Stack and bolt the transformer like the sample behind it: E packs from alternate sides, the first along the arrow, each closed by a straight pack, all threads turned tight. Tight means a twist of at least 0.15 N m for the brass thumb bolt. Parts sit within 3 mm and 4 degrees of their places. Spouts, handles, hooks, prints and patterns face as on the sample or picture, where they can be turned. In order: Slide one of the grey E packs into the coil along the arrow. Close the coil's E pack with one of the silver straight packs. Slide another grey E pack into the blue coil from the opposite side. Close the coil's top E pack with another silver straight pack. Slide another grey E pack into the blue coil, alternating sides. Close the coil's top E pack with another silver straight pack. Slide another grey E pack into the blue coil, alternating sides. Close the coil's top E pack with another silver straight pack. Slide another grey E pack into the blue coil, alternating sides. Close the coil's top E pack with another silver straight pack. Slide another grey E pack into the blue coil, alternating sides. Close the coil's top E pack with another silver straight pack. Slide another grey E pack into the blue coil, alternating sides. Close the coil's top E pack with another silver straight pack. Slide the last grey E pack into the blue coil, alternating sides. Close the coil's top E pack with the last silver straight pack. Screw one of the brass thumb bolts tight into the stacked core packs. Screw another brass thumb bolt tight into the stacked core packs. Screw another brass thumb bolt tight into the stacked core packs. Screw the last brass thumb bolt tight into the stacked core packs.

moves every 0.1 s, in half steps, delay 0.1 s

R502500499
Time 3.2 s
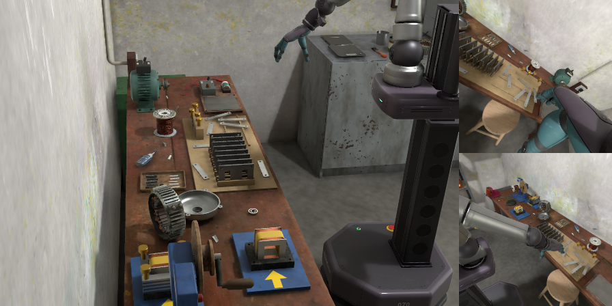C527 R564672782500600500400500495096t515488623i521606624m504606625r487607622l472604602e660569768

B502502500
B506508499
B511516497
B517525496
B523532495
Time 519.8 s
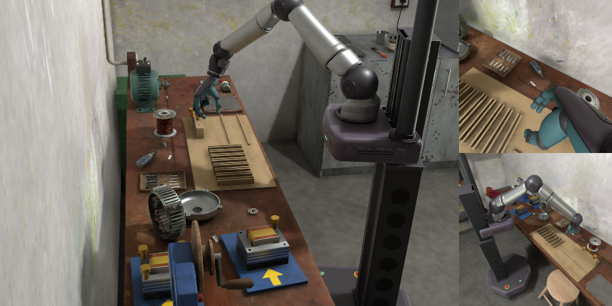C527 R484710736527594478405523479040t515519625i524574626m507574625r490540566l479539559e550604710

R466500623524488533500e513554547
R466502621522490529500
R469516609519492522500
R474532591514494516500
R483542558509496509500
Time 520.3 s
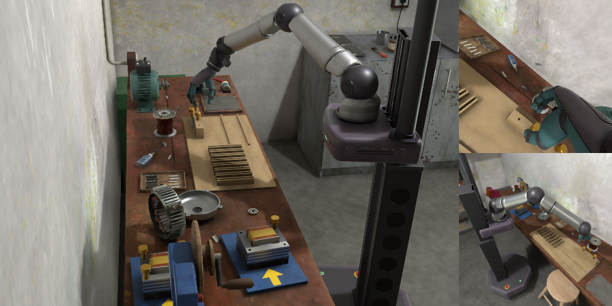C527 R475711764505600496404504472040t515519625i524574626m507574625r490540566l479539559e552617721

R492542530
R500528509
hold
hold
R501498497501500502500
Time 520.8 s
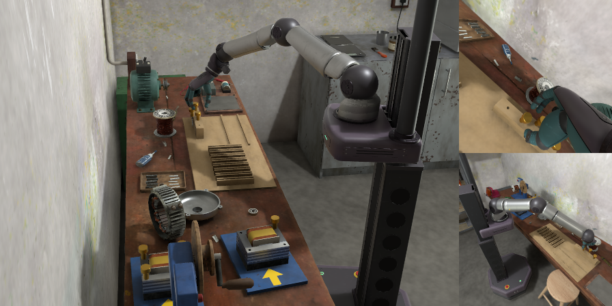C527 R472719772501600499404501470040t515519625i524574626m507574625r490540566l479539559e551629725

hold
hold
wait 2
R503498497
R501498493
hold
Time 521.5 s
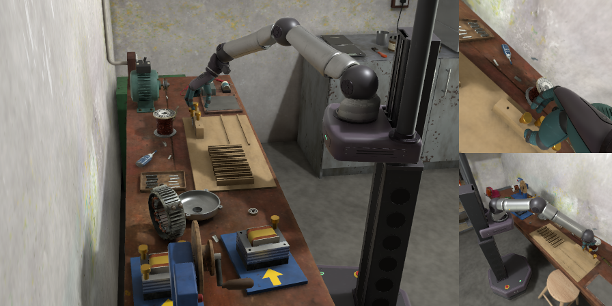C527 R472719772501600500404500470040t515519625i524574626m507574625r490540566l479539559e551629725

hold
hold
hold
R497512495
R493526494
R492534493
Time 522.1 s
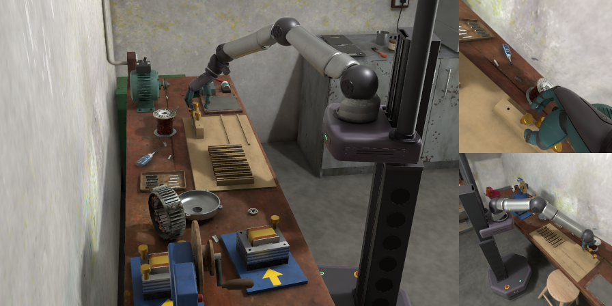C527 R472720771501600500404500470040t515519625i524574626m507574625r490540566l479539559e551629725

R496532495
R499520498
R502508499
hold
Rt500507500i500493500m500495500
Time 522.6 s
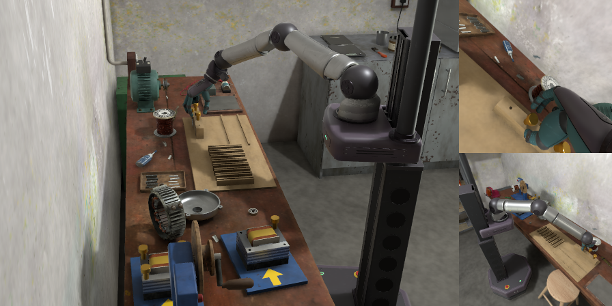C527 R471726771501600500405500470040t515519625i524574626m507574625r490540566l479539559e550634725

Rt500512500i500488500m500488500
Rt500502500i500498500m500499500
Rt500507499i500497499m500497499r500500498l500500499
Rt500501500i500498500m500499500r501500500l500499500
Rt500506499i500494499m500495500r500500499l500500499
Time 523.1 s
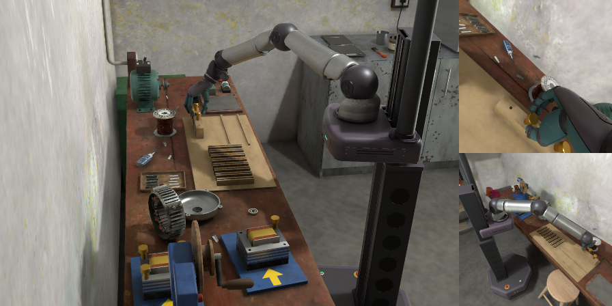C527 R471726771501600500404500470024t515528624i524566625m507568625r490540565l479539559e550634725

Rt500506498i499495499m500496499r500500497l501500497
Ri499495499m499497499
Rt500504499i499496499r500500497
Rm500498500r500500497l500500498
Rt501504499
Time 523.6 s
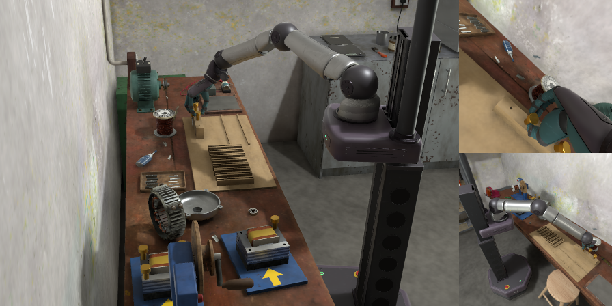C527 R471726771501600500404500470018t515530624i523563625m506564624r490540562l479539556e550634725

Rt501505499r500501498l500501498
hold
Rt501506499r500501499l500501499
R501496497m500498499r500501498l500501499
R501486497
R501470497i500496499r499501499l500501499
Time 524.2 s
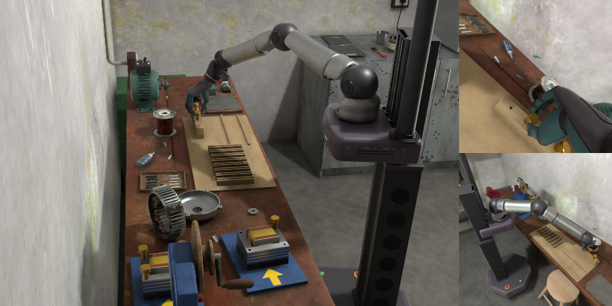C527 R471726771501600500404500470018t515530624i523563625m506564625r490541559l478541553e550634725

R502440499
R503412497
R504382489500492500500
R509372472500482500500
R516392433499472498500
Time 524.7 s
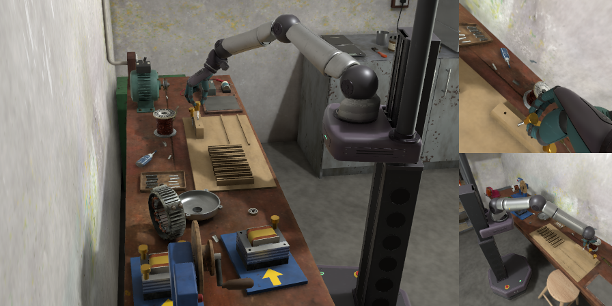C527 R471712770500600500405500469018t515530624i524563625m506563625r490542558l478542552e551624723

R523426392499466498500
R527462362498458496500
R531482352498454496500e509426452
R531496347497448495500
R530498345497446495500
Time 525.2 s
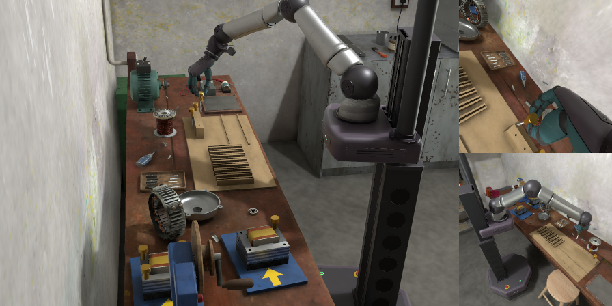C527 R475696748502600500417502445018t515530624i524562625m506563625r490542558l478542552e556605715

R530500345497444497500
R532498344495446498500
R534498348494448501500
R533498346492452506500
R533498346492456510500
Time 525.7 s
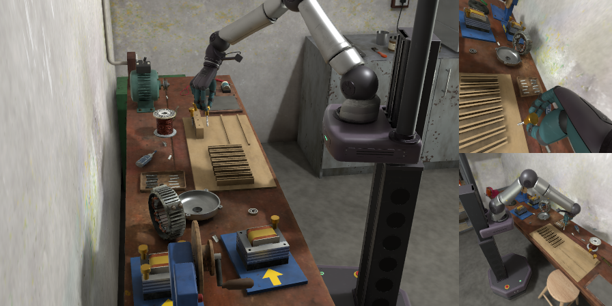C527 R482696714504600499446501416018t515530624i524562625m506563625r490542558l478542552e556594706

R535498345491462515500
R537498346491470519500
R537498346493476523500e525466478
R538498348495482527500e526468479
R536500349496486530500e526474484
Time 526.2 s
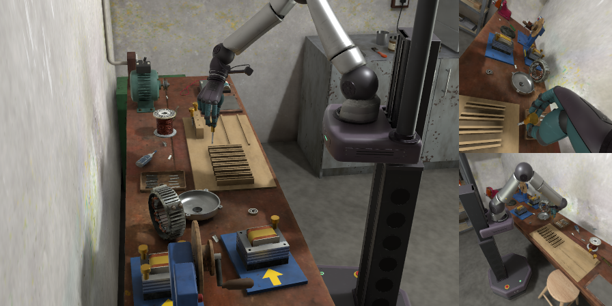C527 R490696679493600493472491404018t515530624i524562625m506563625r490542558l478542552e561587700

R538500348499488531500
R538500348501488530500
R537498351504486527500
R535498352506482523500
R535498352510478517500
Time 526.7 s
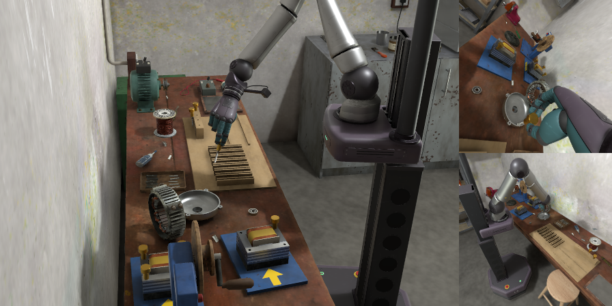C527 R497696645472595491485486402018t515530624i524562625m506563625r490542558l478542552e565583698

R533498351514472511500e455494441
R533498351517464503500e449480398
R531496352517456499500e450476367
R531496356518448492500e456482355
R528496360518444487500
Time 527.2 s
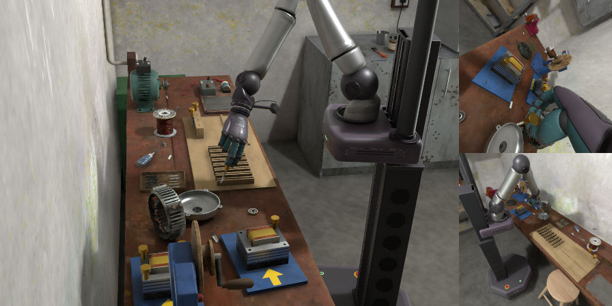C527 R504696612467594494510497401018t515530624i524562625m506563625r490542558l478542552e556581683

R526496360520438482500
R525496359519434478500
R527496358518430476500
R527498358517432475500
R528498360513436476500
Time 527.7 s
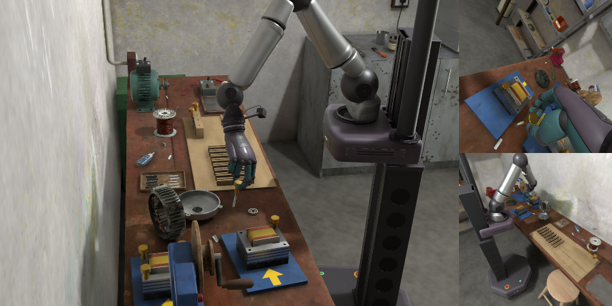C527 R510696580483598495555505417018t515530624i524562625m506563625r490542558l478542552e545584652

R527500367511444480500e452590377
R524518390506456484500e464588393
R518538419504468489500
R511544457502482495500
R505538482499492498500
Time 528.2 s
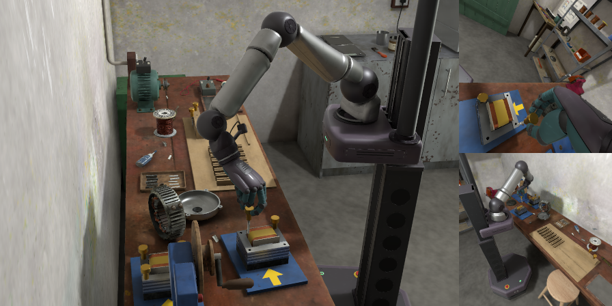C527 R516700553499600500584501446018t515530624i524562625m506563625r490542558l478542552e535603627

R503520497
R503508501
hold
hold
hold
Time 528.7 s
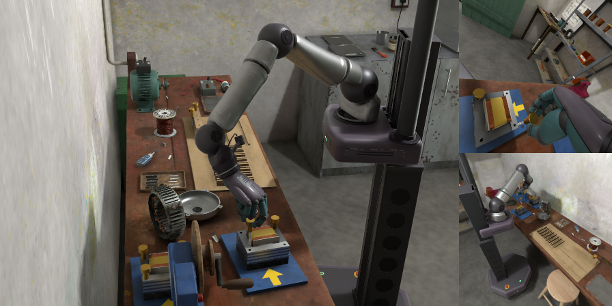C527 R517705550500600500586500449018t515530624i524562625m506563625r490542558l478542552e533608624

hold
hold
R501498506
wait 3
R503506503
R506514504
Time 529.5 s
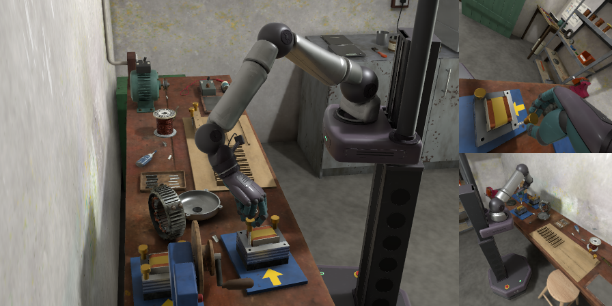C527 R517705551500600500586500449018t515530624i524562625m506563625r490542558l478542552e533608625

R506518504
R503516503
R502510504
hold
hold
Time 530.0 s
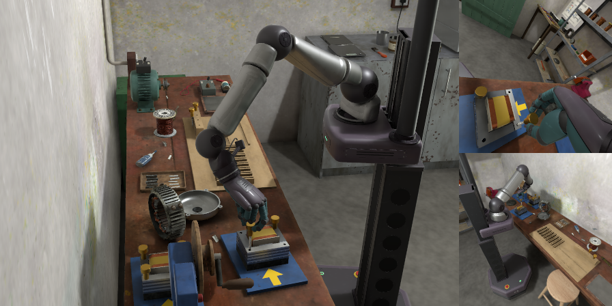C527 R517709551500600500586500449018t515530624i524562625m506563625r490542558l478542552e533609624

hold
R503498501
R503502501
R503506501
R503510501
R503510501
R503512501
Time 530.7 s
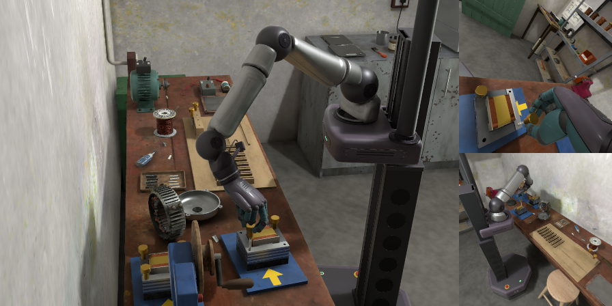C527 R517710551500600500586500449018t515530624i524562625m506563625r490542558l478542552e532610624

R502510504
R502510504
R502510504
R503510501
R503510501
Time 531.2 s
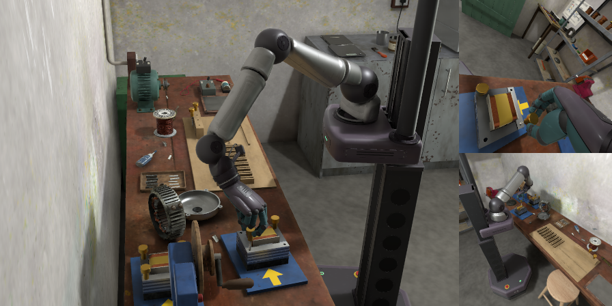C527 R517713551500600500586500449018t515530624i524562625m506563625r490542558l478542552e531612624

R503510501
R503512503
R503512503
R503510501
R503510501
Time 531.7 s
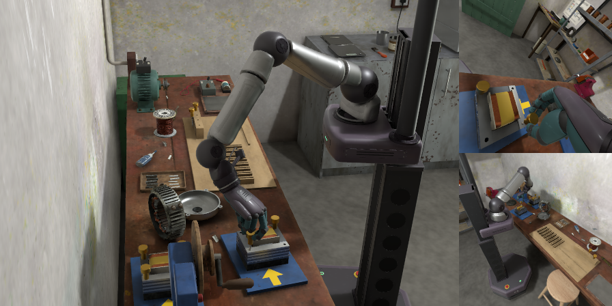C527 R517716551500600500586500449018t515530624i524562625m506563625r490542558l478542552e531614623

R503510501
R503510503
R503510501
R503510501
R503510501
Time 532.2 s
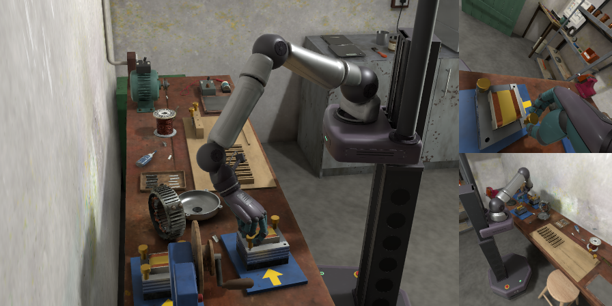C527 R518719551500600500586500449018t515530624i524562625m506563625r490542558l478542552e530615623

R502506504
hold
hold
R514498507t501503500i499498500m500499500
R527496512t501500500i500499500m500499500
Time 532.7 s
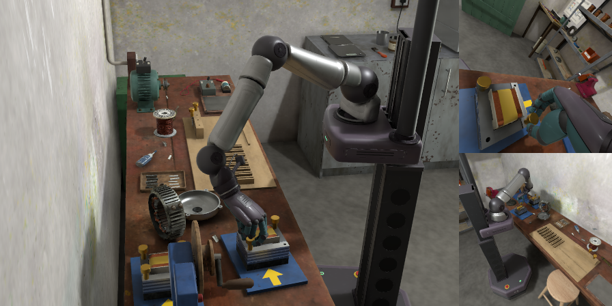C527 R518720551500600500586500449018t515530624i524562625m506564625r490542558l478542552e530616623

R539496508t501498500i500503500m500502500
R546496499t501497499i501506500m500505500
R543498484t500496499i500509500m500507500r500500502l500500501
R539498475t499497499r500499505l501498503
R524500467m500503500r500500504l500499503
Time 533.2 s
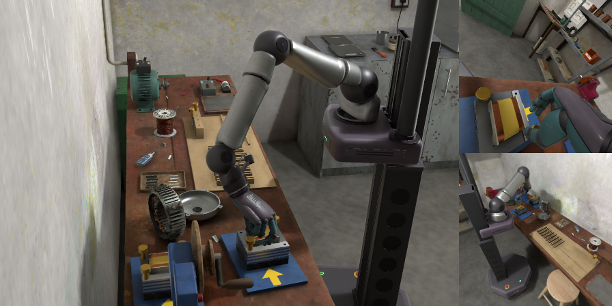C527 R525720551500600500586500449030t516522624i524567625m506568625r490542558l478542553e531613623

R509498463r500500503l501498503
R489498466t496501500r500500502l501498503
R476498476r500500502l501499503
R466500494t496498501r500500502
R466500507r500500502
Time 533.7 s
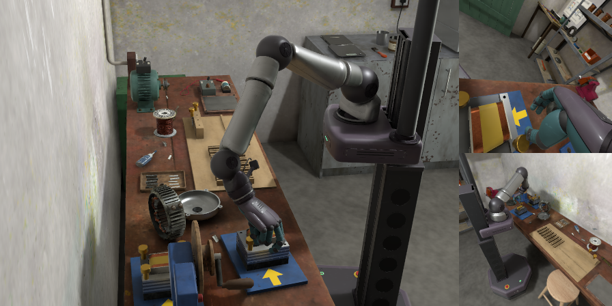C527 R526720544500600500586500449032t515524624i524571625m506571625r490541564l479538558e532615618

R469500519t499495501l500500501
R477500526t501495501r500499501
R488500532t502495501e497494508
R500498533e501486511
R506498523t504498500e500490509
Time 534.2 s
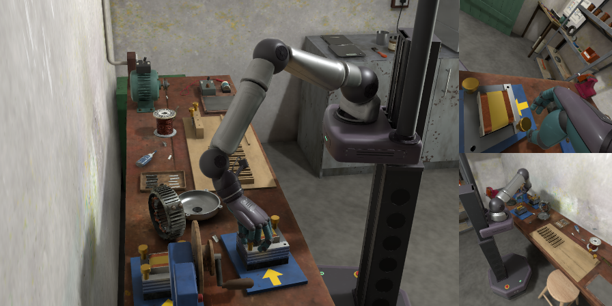C527 R519720547500600500586500449035t511521625i524571625m506571625r490540566l479539559e531617620

Rt503501500
hold
R501498502t501503499
Rt501503499
R503498503t500504499
R512498508
R523498511
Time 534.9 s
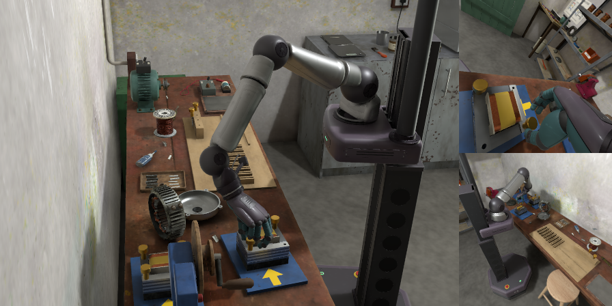C527 R520720550500600500586500449036t515520624i524571625m506571625r490540566l479539559e531615622

R531498510t501504500
R536498501
R535498490t501506500
R531498481t500507499
R520498471
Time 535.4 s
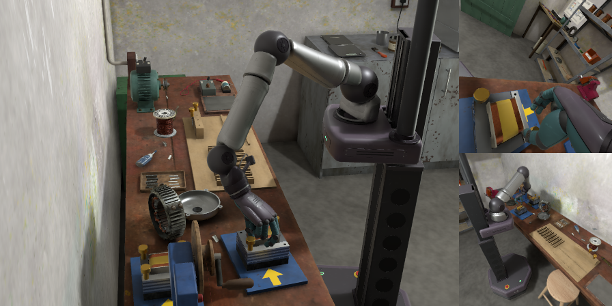C527 R525720551500600500586500449036t517520625i524571625m506571625r490540566l479539559e532613623

R506498466t497504499
R490500469t498501500
R479500479t498498500
R471500494t500497501
R469498505t500495501
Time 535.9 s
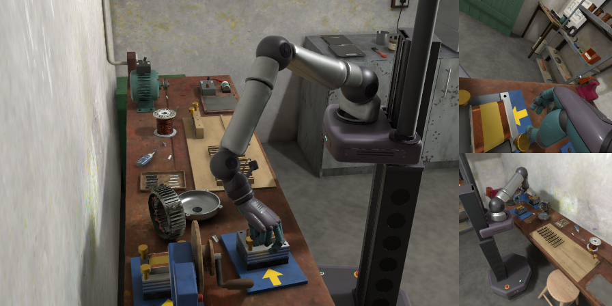C527 R526720544500600500586500449029t515527624i524571625m506571625r490540566l479539559e532616618

R471498518t500494501
R475500527t501492501
R487500534t502491501
R501500535t505492501
R515500533
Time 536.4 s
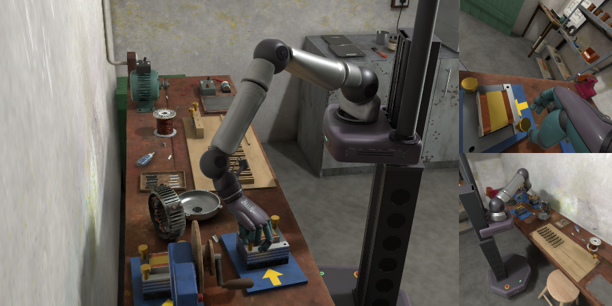C527 R519720547500600500586500449034t511522624i524571625m506571625r490540566l479539559e531617620

R524498524t505499500
R528498513t502502500
R531498501t499504500
R531500490t498504500
R529498482t498505499
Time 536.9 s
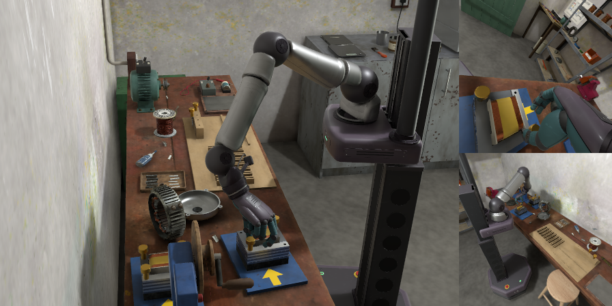C527 R524720551500600500586500449038t517518625i524571625m506571625r490540566l479539559e531613623

R521498473t497506499
R506498466t496505499
R489498467t495503500
R476498476
R470500492t497499500
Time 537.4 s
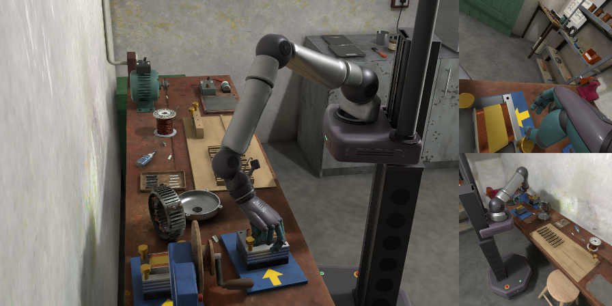C527 R527720545500600500586500449031t516525624i524571625m506571625r490540566l479539559e532615619

R468500506t498497500
R473500517t499496501
R479500525t501494501e496502506
R490500531t502494501
R500498533t504494501
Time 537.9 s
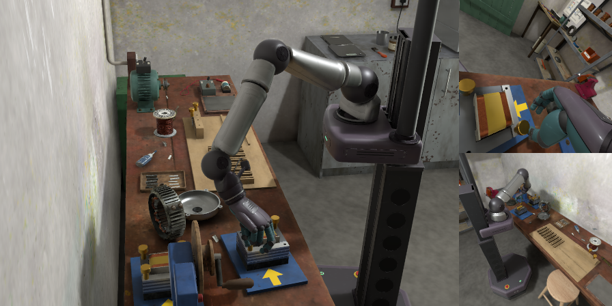C527 R520720545500600500586500449031t510525624i524571625m506571625r490540566l479539559e531618619

Rt506496501
R506498513
Rt505501500
Rt503502500
Rt502503499
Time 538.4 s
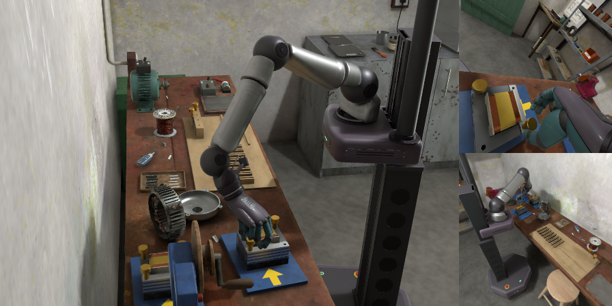C527 R520720550500600500586500449037t516519625i524571625m506571625r490540566l479539559e531616621

R503498503t501504499
R512498508
R521498512t500505500
R528498509
R532498503t500506500
R533498491t500506499
R529498482t499506499
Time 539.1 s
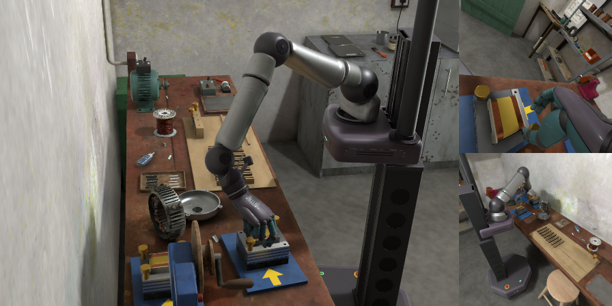C527 R523721551500600500586500449036t517520625i524571625m506571625r490540566l479539559e531613623

R520500471t498506499
R506500469t497503499
R491500471t497501500
R479498479t498498500
R471498494t499497500
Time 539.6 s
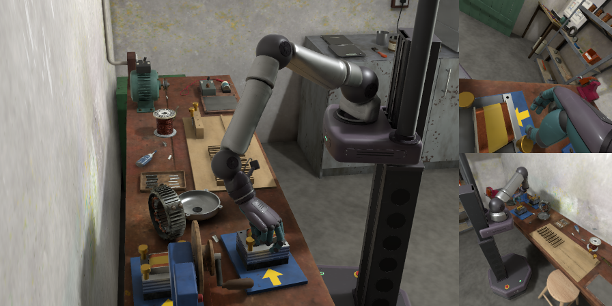C527 R527721545500600500586500449029t516527624i524571625m506571625r490540566l479539559e532615619

R470498507t499495501
R473500517t499493501
R479500525t501491502
R488500532t503491501
R498500534t505493501
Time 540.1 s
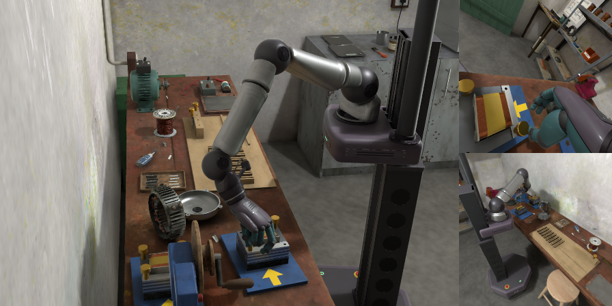C527 R521720545500600500586500449031t511525624i524571625m506571625r490540566l479539559e531617619

R505500524t506496501
Rt506499501
R504498505t503501500
Rt500504500
Rt499505499
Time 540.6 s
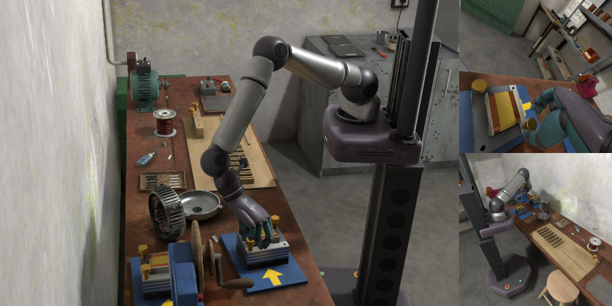C527 R520721550500600500586500449038t516518625i524571625m506571625r490540566l479539559e530616622

R503498503t499505499
R510498508t499505499
R519498513t499505499
R529496511t500506499
R535498504
R536498492t501508499
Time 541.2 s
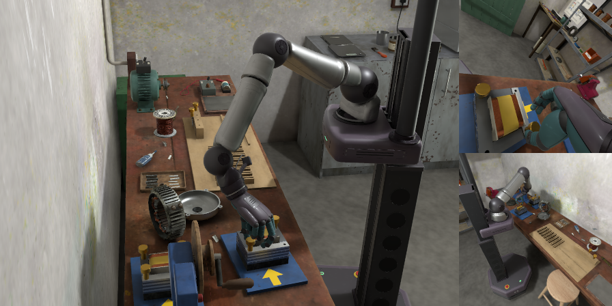C527 R523721551500600500586500449038t514518624i524571625m506571625r490540566l479539559e531614623

R533498481t501510499
R523498469
R508498465
R490500469t499500500
R477498478t499496501
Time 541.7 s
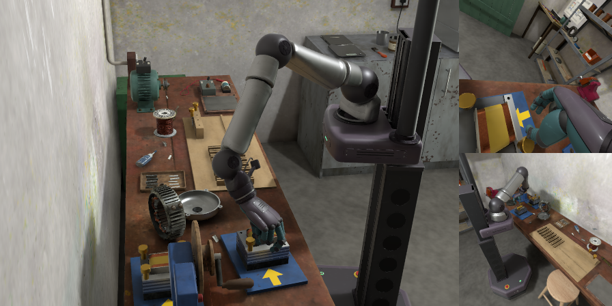C527 R527721546500600500586500449029t515527624i524571625m506571625r490540566l479539559e532614620

R470498492
R468498506t500496501
R471500518t500494500
R475500527t501492501e494502507
R484502536t502491501
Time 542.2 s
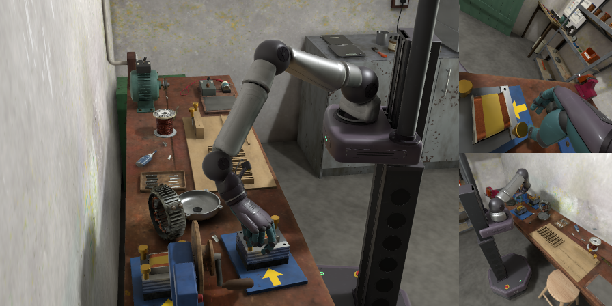C527 R521720544500600500586500449027t513529623i524571625m506571625r490540566l479539559e531618619

R488502541t503498502i500496501m500496501
R493502536t504501501i500496500
R491502528t507501502i500495500m500495500
R494502520502500499500t509501502i500494500m500494500
Rt509498501i500495500m500494500
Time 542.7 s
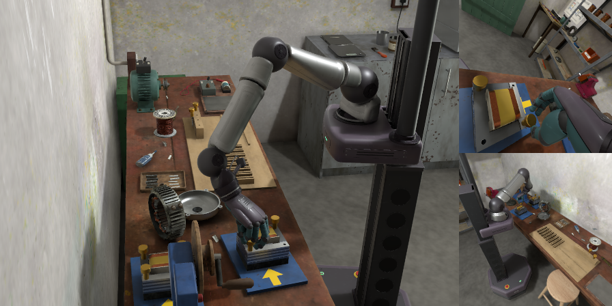C527 R518721550500600499586500449022t509529624i524566625m506566625r490540566l479539559e530617622

Ri500494500m500495500
Rt502508498i499496499m500496498
Rt503524493i498491497m499491496r500500498l500501498
Rt505537485i497485494m499486493r500500497l501500497
Rt504532487i498487495m499487494l501501497
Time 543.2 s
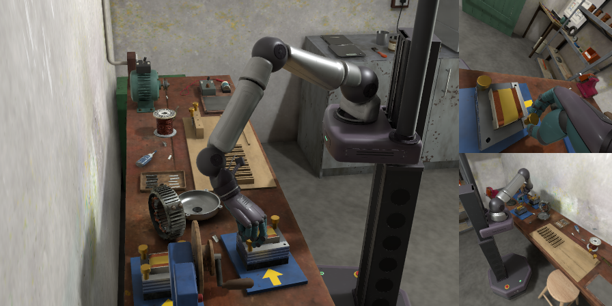C527 R518721551500600500586500449016t513531624i523561625m506562625r490540565l478539558e530617622

R503498501500504500500i498486494m500486493r500500497l501501497
R503498501500524500500t505534484i498484493m500484492r500500497
R503498501500548500500t506538482i497482493m499482491l500500498
R503498503500572500500i497483493r500501497l500500498
R503498501500588500500l500500498
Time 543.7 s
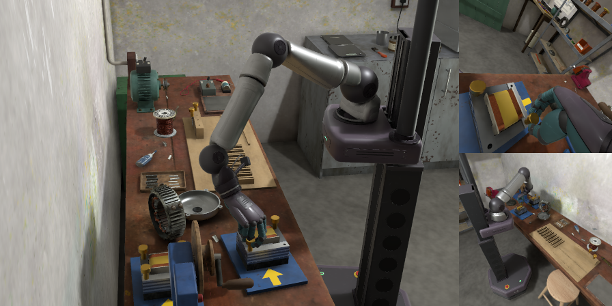C527 R518721551500600500576500434014t511532624i524560625m506562625r490540561l479540554e530615624

R502496499498596501500t510538482r500501497l500501498
R500496500498598501500
R500496500498600501500
R500496500501600502500t515537482r500501498l500501499
R498496501501600502500
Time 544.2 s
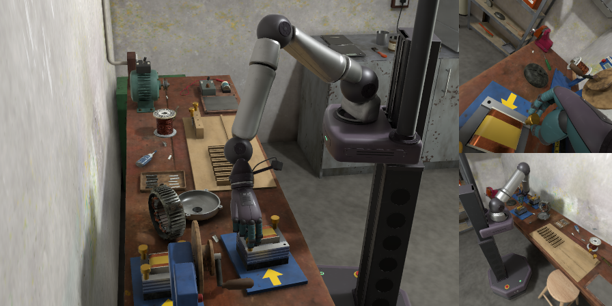C527 R518721551501600500512500401012t506533623i525558624m505562625r490541557l478541552e533604632

R498496501501600502500
R496496502500600500500t517537482i496487495m500480490r500501499e528480470
R496496502501596502500
R497496503501578502500t521537482
R498496505501556502500
